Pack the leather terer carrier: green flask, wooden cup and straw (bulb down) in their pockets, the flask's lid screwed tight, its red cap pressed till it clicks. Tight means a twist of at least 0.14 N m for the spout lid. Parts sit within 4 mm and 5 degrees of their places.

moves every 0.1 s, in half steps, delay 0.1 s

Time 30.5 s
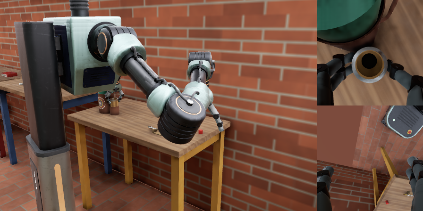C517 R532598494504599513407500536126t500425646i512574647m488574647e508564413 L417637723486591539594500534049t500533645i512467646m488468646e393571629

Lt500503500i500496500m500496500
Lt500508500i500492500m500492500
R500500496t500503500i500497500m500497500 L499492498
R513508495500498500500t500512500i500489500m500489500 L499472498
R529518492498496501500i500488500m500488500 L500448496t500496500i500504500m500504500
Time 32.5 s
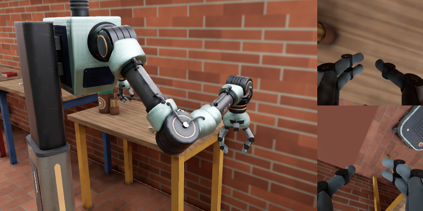C517 R563620487501600506402500520046t500466646i512529647m488529647e506580429 L445628690514596525587500451020t500518645i512481646m488481646e378577621

R537524491497494499500t500505499i500497499m500497499 L541502452494538502500t500503501i500500501m500500501
R535524491497494499500t500511498i500493499m500493499 L542504452495538504500
R537524491497494499500t500501500i500501500m500501500 L542504450495538504500
R537524491497494499500t500500501 L541502452495536504500
R537524491496494500500 L541502452498536505500
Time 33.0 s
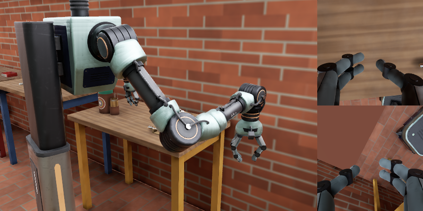C517 R574627484500600504401500514033t500474644i512523646m488523646e509583438 L456630676517597514564500423021t500519645i512481647m488482647e385583617

R540524492497494499500 L542502452498538505500
R537524491497494499500 L541504452496538506500
R534522492497496499500 L540504450496538506500
R530518494497496499500 L542504452498536505500
R519510494 L542504450498536505500
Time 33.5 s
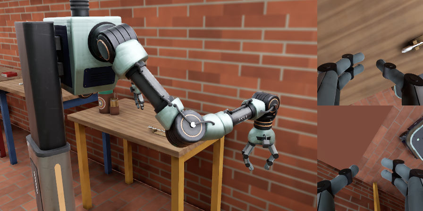C517 R584634482500600501400499508039t500471646i512527646m488527646e513583446 L468631663515599506533500406021t500519645i512482647m488482647e397588611

R507504497 L542502450498538505500
L542502450498538505500
L541504452500538504500
L541504452501538506500
L542504450501538506500
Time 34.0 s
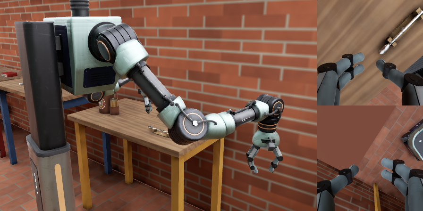C517 R587636481500600500400500507039t500471646i512527646m488527646e515583448 L479632649511599500498500400021t500519645i512482647m488482647e411592602

L542504452501536506500
L542504452502536506500
L542504452502536506500
L542504450502538506500
L542502450502538506500
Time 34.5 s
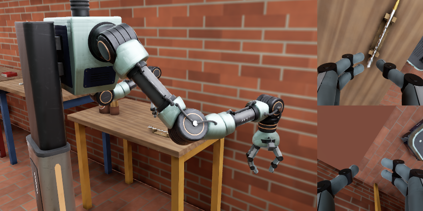C517 R587636481500600500400500507039t500471646i512527646m488527646e515583448 L491634636505600498464500407021t500519645i512482647m488482647e425593591

L541504452502536506500
L533502460502530504500
L521502472503522501500
L511500485503514501500
hold
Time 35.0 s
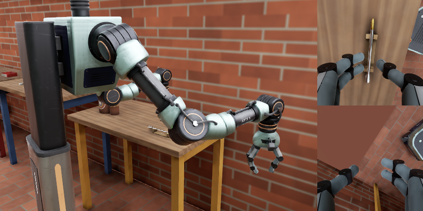C517 R587636481500600500400500507039t500471646i512527646m488527646e515583448 L501635624500600500437500422021t500519645i512482647m488482647e435592581

hold
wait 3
R496496502
hold
hold
hold
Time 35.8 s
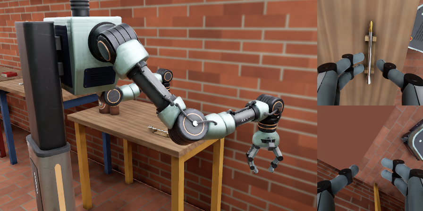C517 R587636481500600500400500507039t500471646i512527646m488527646e515583448 L501635623500600500436500423021t500519645i512482647m488482647e435591580

L498526501
L500554500499498498500
L497566499
L496562502
L496554502
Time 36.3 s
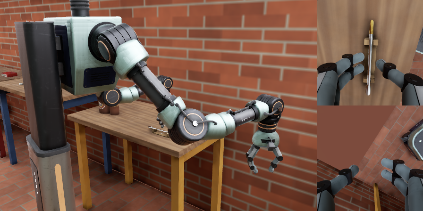C517 R587636481500600500400500507039t500471646i512527646m488527646e515583448 L501647623500600500436500423021t500519645i512482647m488482647e434592580

L498540501
L497520499
L497506499
hold
L498498501
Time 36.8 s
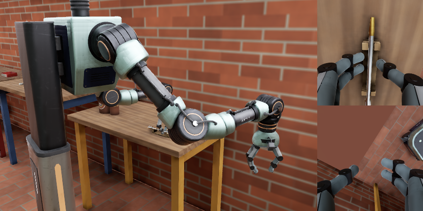C517 R587636481500600500400500507039t500471646i512527646m488527646e515583448 L501654623500600500436500423021t500519645i512482647m488482647e433592581

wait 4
Lt500495500i500506500m500506500
hold
Lt500495500i500506500m500506500
Lt500495500i500506500m500506500
Lt500495500i500506500m500506500
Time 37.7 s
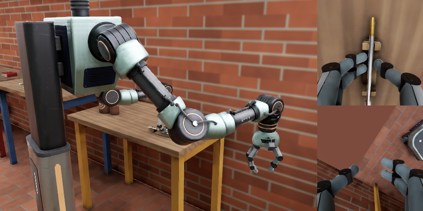C517 R587636481500600500400500507039t500471646i512527646m488527646e515583448 L501654623500600500436500423010t500514645i512487647m488487647e434592581

Lt500495500i500506500m500506500
Lt500499499i500502499m500502499
Lt500495498i500504498m500504498
Lt500491495i500507496m500507496
Lt500488495i500508496m500509496
Lt500489495
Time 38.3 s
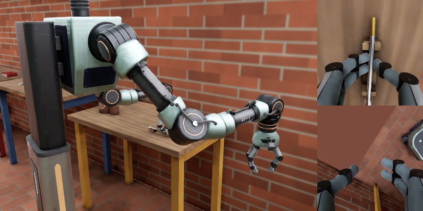C517 R587636481500600500400500507039t500471646i512527646m488527646e515583448 L501654623500600500436500423004t500512645i512491647m488491647e434592581

Li500508497
hold
hold
L498474501
L496448502497502499500
L490428507492502492500
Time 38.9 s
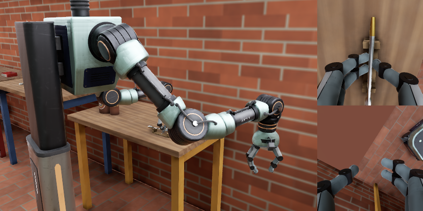C517 R587636481500600500400500507039t500471646i512527646m488527646e515583448 L501651623501600500436500423003t500511645i512491647m488491647e434592581

L480420515486502482500
L476422519481502476500
L472430521476504473500
L473432523475504472500
L473434523475502472500
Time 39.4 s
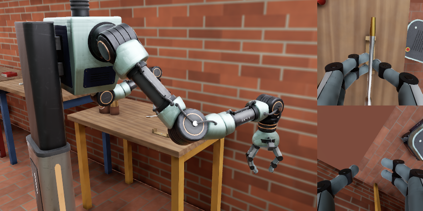C517 R587636481500600500400500507039t500471646i512527646m488527646e515583448 L497631627519597483434500425003t500511645i512491647m488491647e424594590

L473432523475504472500
L474434520475504472500
L474432520475504472500
L474434520475504472500
L474434520474502470500
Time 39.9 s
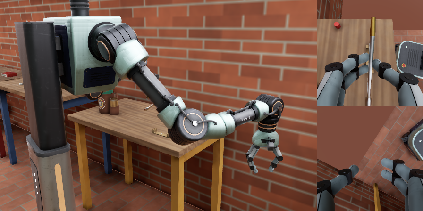C517 R587636482500600500400500507039t500471646i512527646m488527646e515583448 L491613633541583462432500427003t500511645i512491647m488491647e407589608

L476436519475502472500
L480448515480502478500
L487462510485502485500
L493480503492502491500
L497490499
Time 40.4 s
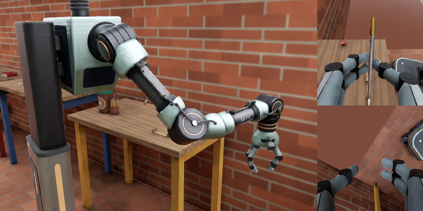C517 R587635482500600500400500507039t500471646i512527646m488527646e515583448 L486599637555564447431500428003t500511645i512491647m488491647e394582619

L497496499
hold
hold
hold
B502504501
B505511502
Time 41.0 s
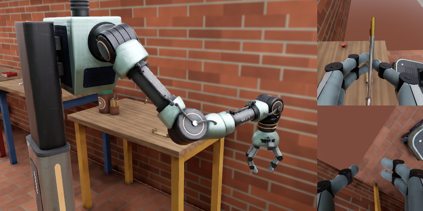C517 R587636482500600500400500507039t500471646i512527646m488527646e515583448 L486599637556564447430500428003t500511645i512491647m488491647e394581620

B508519503
B511527505
L494502507 B514534506
B516540508
B518546509
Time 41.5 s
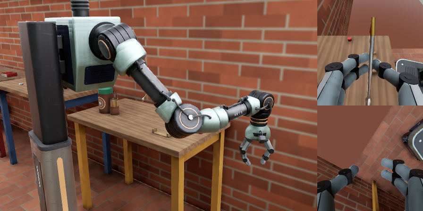C517 R584636499500600500400500505039t500471646i512527646m488527646e513583462 L481599653556564448432500427003t500511645i512491647m488491647e390581632

B521552510
B523556510
B524559511
B526563512
B526564512
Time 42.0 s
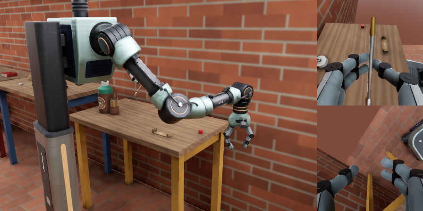C517 R577636537500600500400500502039t500471646i512527646m488527646e507583496 L467599687558564450435500424003t500511645i512491647m488491647e377581661

B526566512
B526565512
B526564512
B525562512
B524559511
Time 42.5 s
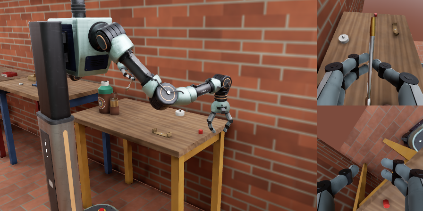C517 R566635581500600500400500497039t500471646i512527646m488527646e498583536 L450599726561564452438500421003t500511645i512491647m488491647e361581696

B522555510
L500496496500500500500 B521551510
B519546509
B516538507
B513531506
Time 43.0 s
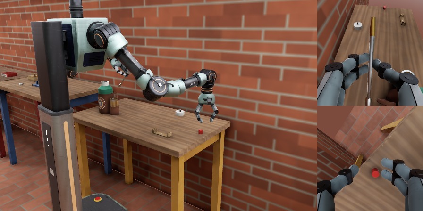C517 R556635617500600500400500493039t500471646i512527646m488527646e490583570 L434599757563563454441500419003t500511645i512491647m488491647e347581724

B510525505
B507517503
B504509502
hold
hold
